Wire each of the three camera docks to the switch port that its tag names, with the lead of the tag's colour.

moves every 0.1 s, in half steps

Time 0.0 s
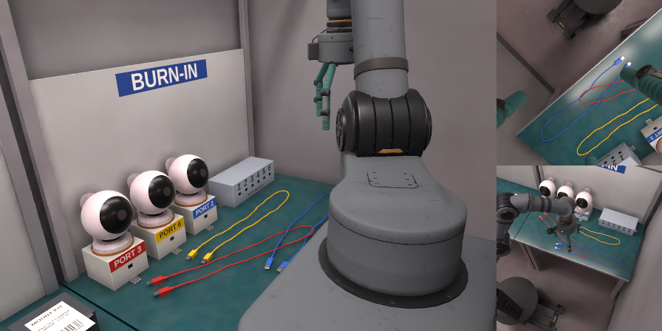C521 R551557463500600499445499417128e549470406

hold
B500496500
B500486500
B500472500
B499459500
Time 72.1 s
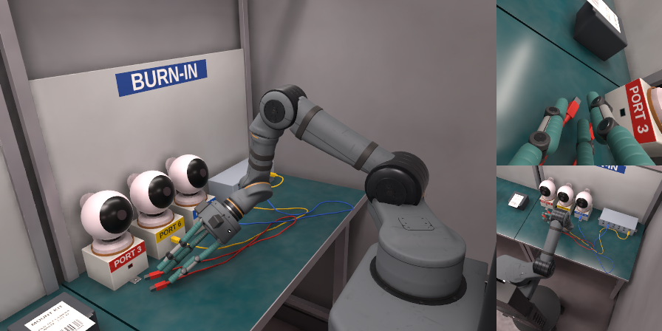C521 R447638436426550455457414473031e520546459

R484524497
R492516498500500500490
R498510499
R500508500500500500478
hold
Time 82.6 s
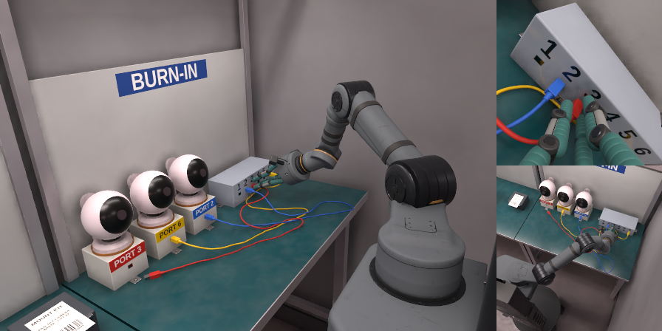C521 R504634554429550550457414526017e566548484

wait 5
R504498495500500500510
R504498495500500500508
hold
hold
R500500500500500500509
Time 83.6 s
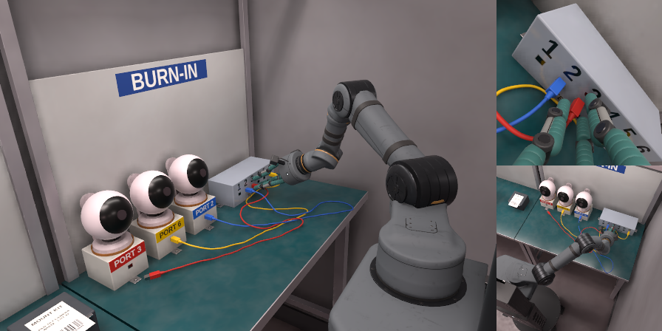C521 R504634553429550550457414526025e567548484

R506494496
R512488488
R515484478500498500500
R510482465498494499510e519478480
R498480448498490499500
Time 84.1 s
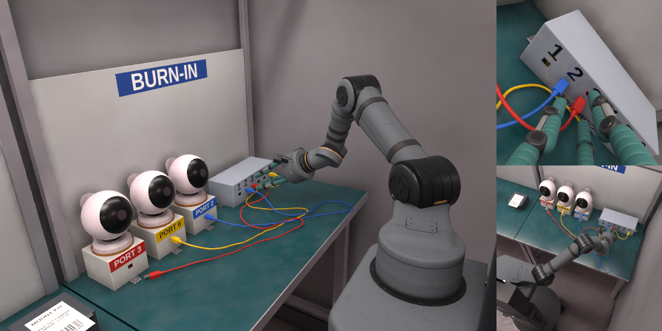C521 R507631549429551549456414526037e569544481

R484484432500486500500
R461492419499480502500
R443498410499476502500
R436500407500474500500
R434500406498474499500
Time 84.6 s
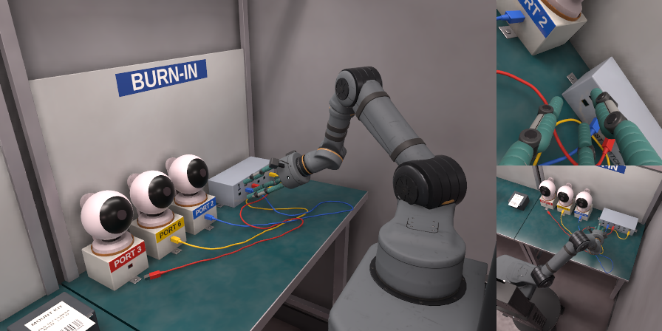C521 R497629527421550536453414517044e566539476

R435500404497474501500
R435500404497474501500
R436500407500472500500e466498479
R436502407500472500500
R439500406499474502500
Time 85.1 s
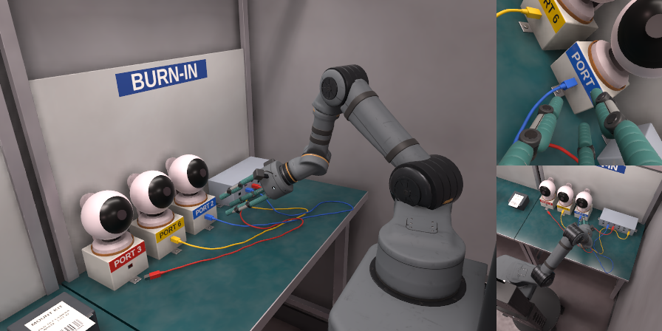C521 R479629502415551515450414506044e556537470

R435500404497474501500
R434500406498474499500
R437500405500472500500
R439500406500472500500
R439502406499474502500
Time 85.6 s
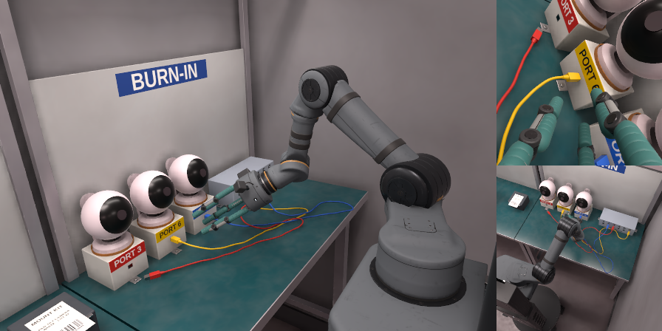C521 R463629476414551494450414495044e542536465

R440504409499474502500e451510477
R443508415498474499500e452514479
R451516423498474499500e451520487
R454522429500474500500e452522490
R463524442499478502500
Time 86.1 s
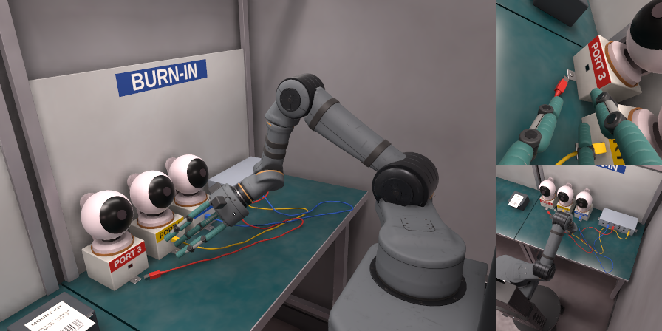C521 R448632454418550473452414483044e529540460

R472522457499482502500
R483516472500488500500
R489510481500492500500
R495504491
hold
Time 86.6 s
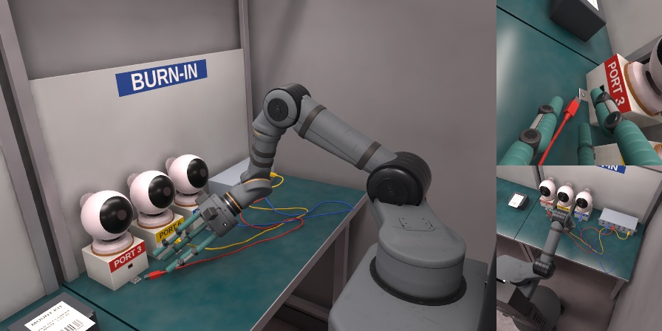C521 R444636447421550465455413479044e523545460

hold
R491508500500500500487
R482516500
R477524498498498499500
R479526499
